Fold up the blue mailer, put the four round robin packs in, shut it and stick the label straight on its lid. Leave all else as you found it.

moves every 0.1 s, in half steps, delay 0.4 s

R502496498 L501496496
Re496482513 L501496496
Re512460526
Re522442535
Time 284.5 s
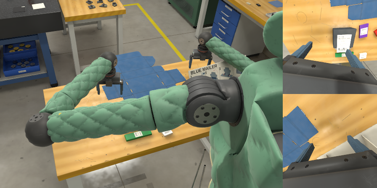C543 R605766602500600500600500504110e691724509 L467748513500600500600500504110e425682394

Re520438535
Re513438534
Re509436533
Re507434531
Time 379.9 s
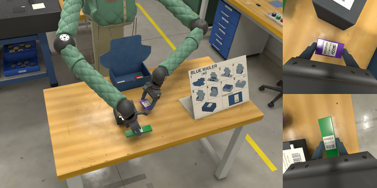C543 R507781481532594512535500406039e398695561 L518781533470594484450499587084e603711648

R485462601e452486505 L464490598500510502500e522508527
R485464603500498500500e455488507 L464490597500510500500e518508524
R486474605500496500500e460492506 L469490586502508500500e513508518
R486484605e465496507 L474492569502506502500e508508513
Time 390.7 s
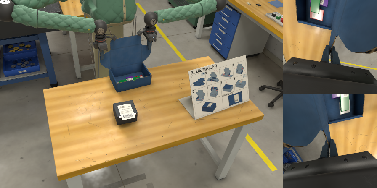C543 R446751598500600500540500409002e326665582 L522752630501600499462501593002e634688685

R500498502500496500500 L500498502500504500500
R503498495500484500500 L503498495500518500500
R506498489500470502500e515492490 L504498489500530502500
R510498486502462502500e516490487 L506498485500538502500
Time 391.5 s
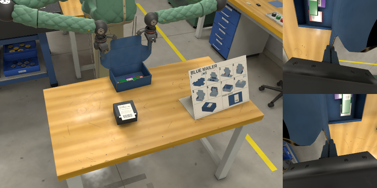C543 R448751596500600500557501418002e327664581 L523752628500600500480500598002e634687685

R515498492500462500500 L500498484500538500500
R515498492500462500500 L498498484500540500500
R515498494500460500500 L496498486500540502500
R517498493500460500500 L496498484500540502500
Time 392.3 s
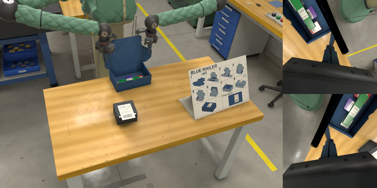C543 R454752591499600502594502467002e334662577 L522752619499600502542499591002e632685680

R518498499500460500500 L490498487500540502500e489496479
R518498501500460500500 L488498490500540502500
R518498501500460500500 L488498490500540502500
R517498504500460500500 L487498492500540502500
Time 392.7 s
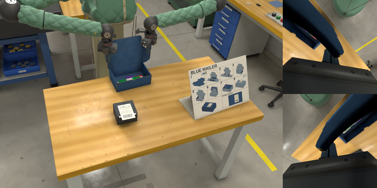C543 R457752590499600503600502491002e338661575 L520752616499600503563499578002e630683676

R517498505502460500500 L487498492500540502500
R517498505502460498500e523496488 L487498494500540502500
R515500506504462499500e524496488 L487500494503538504500
R513506494513474504500 L496506488511524508500
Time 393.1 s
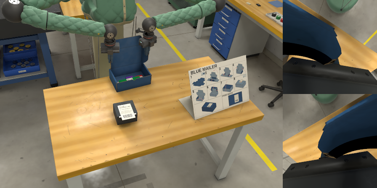C543 R461752590498600503598501520002e343661573 L517752613499600504583499556002e627683672

R511514482526490510500 L507514483524510513500
R511518476532498513500 L513518478531504516500
R509520478532498513500 L513520478533502515500
R507522481532498513500 L513522480533500515500
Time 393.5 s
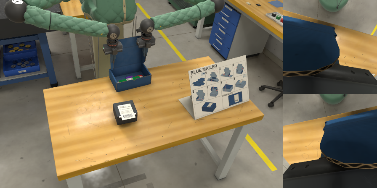C543 R465753590496600508590500543002e348660571 L515753611497600508594500535002e625683668

R507522481530500512500 L511522482530500514500e481530479
R505524483530500512500e548532483 L510524484530502514500e481532479
R505526483530498512500 L510526486530502514500e479538479
R506528485530498512500 L510528486530500514500e474540476
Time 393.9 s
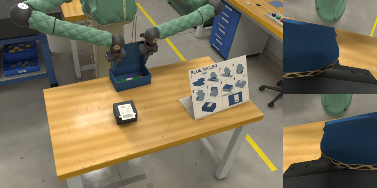C543 R468758584485593535590498543002e355665567 L517758605485593535594502535002e623689665

R504528487530498512500 L508530489530500514500
R502530488530500514500 L507530491531500516500
R502530490530500514500 L507530493531500516500
R501530494530500512500e553548490 L507530495530502514500
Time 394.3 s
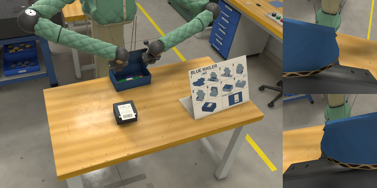C543 R469763581477582553590497543002e364671564 L519763602478582553594503535002e619695661

R501526496528500508500 L506528497526500512500e468542477
R500516498517498505500 L504518499518500509500
R498506500509498503500 L502506502509500505500
L503500504
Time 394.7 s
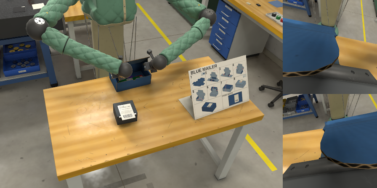C543 R470770578470565570591497542002e373680562 L520770599470565570593504536002e613704657

hold
hold
L503498504
L503498504500500502520
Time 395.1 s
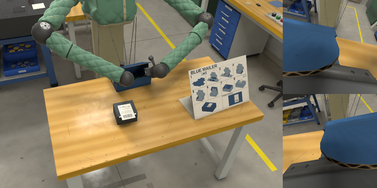C543 R470773578468557575591496542002e377684562 L520773599468558575593504536002e611707655

hold
hold
hold
L502494498
L513482478
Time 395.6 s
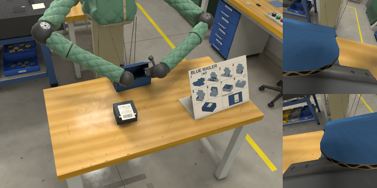C543 R470773578468558575591496542002e377684562 L520773599468558575593504536017e611707656

L528470461498496498500
L556470479491486495500e523476519
L579476512485476492503e558470560
L578478535480470489500e569474583
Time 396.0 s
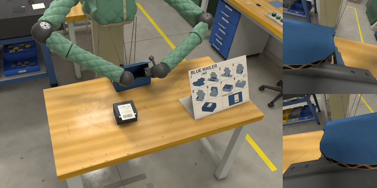C543 R470773578468558575590496542002e376684562 L521772597468557575593505536022e611707655

L559476540478470489510e563476583
L526472540480470489500e552476575
L500470538480470489509e543480568
L482466539480470489500e536480561
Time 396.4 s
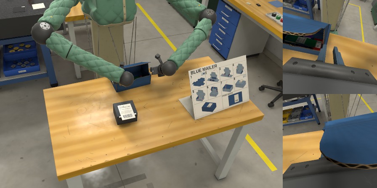C543 R470773578467558575590496543002e376684562 L535767597460566564587504550025e622700667

L472464541480468491509e531478556
L468464541480468491500
L466466542480470489509
L459472539482470489500
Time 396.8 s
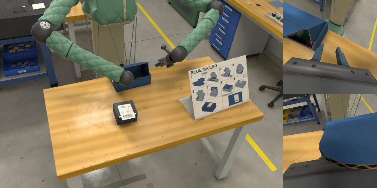C543 R470772578468558575591496542002e376684562 L538761604455577545576506565041e633694684

L451480534480470491508
L438492530480470491500
L424504522480470489507e493500479
L411520512482472491500e480512450
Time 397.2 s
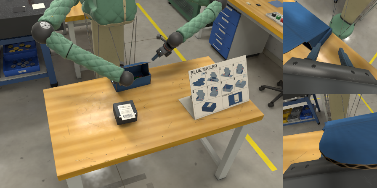C543 R470773578468558575590496542002e376684562 L530754614454587520557512581059e638689696

L403534503483474493506e467524428
L402544497484474490500e461538417
R498498500502500500520 L416542493484474490500
L449536485485476492500
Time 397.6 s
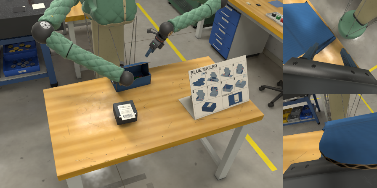C543 R470773578468558575590496542002e377684562 L517754618458591500542520589074e637689693

R502494498 L485530482485478492500
R509482478498502500500 L500520488484476490500
R512472458496504499500 L497512496482474491500
R493474455489514496500 L495508497482472491500
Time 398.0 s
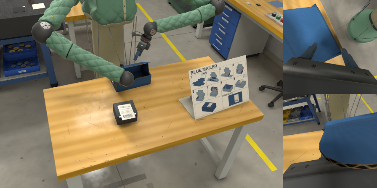C543 R470773578468557575590495542020e377684562 L498764617466592482526528593080e629697678

R470482462483524495500e445484510 L495508497484472490500
R455488472480528491500e427478515 L493508497484472488500
R452488475478530491500 L494508499484472488500
R460488478478530491500 L496508499484474490500
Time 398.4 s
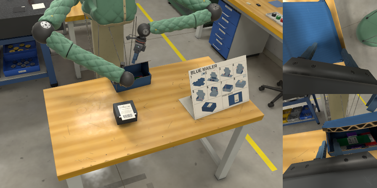C543 R471769571470559575592496540022e375682562 L497767614477590464511539591080e626704675

R473482480478530491497 L498506498482474491500
R484482486480528491500 L498508500482472489500e465534471
R492476487478528491500 L498508500484472488500e458532466
R500474488478528491500 L496504503484474490500
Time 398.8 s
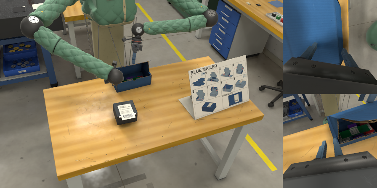C543 R462767565489571569598494520022e356677567 L496769613492586450495550586080e620713670

R505474491480530491497 L495504505484474490500
R509470493480530491500 L498508498482472491500
R513468494478528491500 L501514494484474490500
R517466495478528491500e478480514 L503512495491484493500
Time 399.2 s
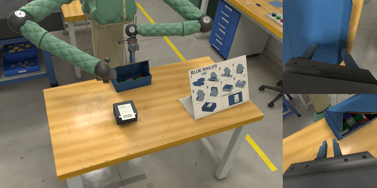C543 R459763561509581557599489500019e342673573 L495770612510578439483562577080e611721663

R517464495478530491496
R519466493479530493500 L504502501
R517468493479528493500
R519468495478528491500
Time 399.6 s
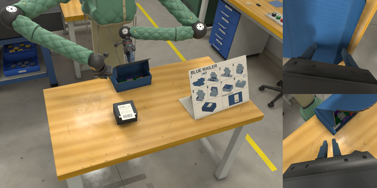C543 R461757559525588541596481481016e333669577 L494772612527569433474572564080e603729657

R520468497478530491497
R520472499478530491500
R524472500480528491500e502484500
R527476502480528491500e511484494
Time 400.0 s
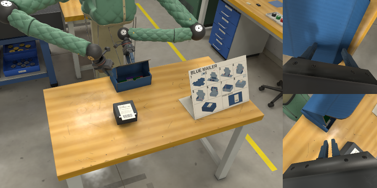C543 R465750557539591516588470463012e327665581 L494773611528569433474573563080e603729657

R527478502478530491500
R529480506478530491500
R531482507478528491503
R536486509478528491503
